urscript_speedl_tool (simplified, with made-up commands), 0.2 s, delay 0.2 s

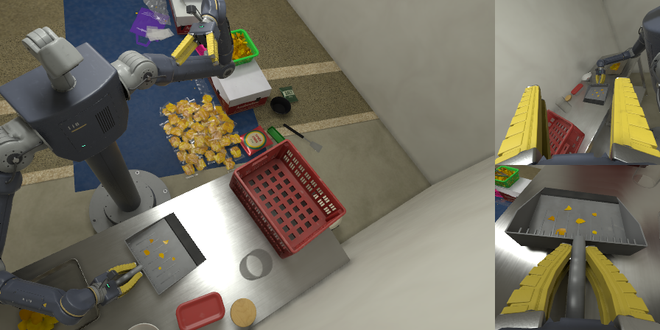R -199 1267 112, 63 59 50, 62 0 -79, 18. L -37 794 725, -22 7 -97, -87 43 23, 110. Camera 1296, 16 90 41, 98 -18 0

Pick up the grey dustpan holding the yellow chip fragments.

right: speedl(in_tool([0.086, -0.014, -0.053, -0.06, 0.26, 0.02]), a=5)
right: rq_move(255)
left: speedl(in_tool([0.000, 0.000, 0.000, 0.00, 0.00, 0.00]), a=5)
left: rq_move(0)
